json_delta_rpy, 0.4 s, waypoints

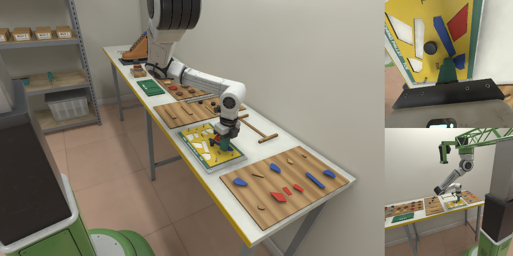R 548 -36 881, 0 0 -100, 100 -1 0, 0. Base. Camera 20 -512 1450, 50 66 -57, 82 -57 5

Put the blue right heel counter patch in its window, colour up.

{"arm": {"position": {"x": 0.7, "y": -0.6, "z": 6.0}, "rotation": {"roll": -0.1, "pitch": -0.4, "yaw": -0.3}}}
